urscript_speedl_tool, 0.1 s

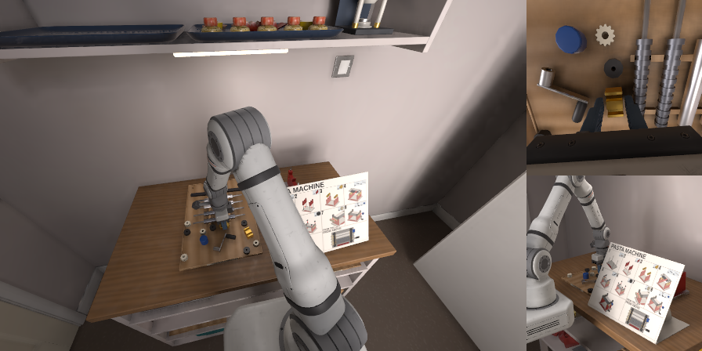R -171 709 479, 0 100 0, -29 0 96, 32. Base. Camera 1608, 0 67 74, 100 0 0

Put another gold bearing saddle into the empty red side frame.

speedl(in_tool([0.000, 0.000, 0.000, 0.00, 0.00, 0.00]), a=5)
rq_move(251)
set_base([0.000, 0.000, 0.00])
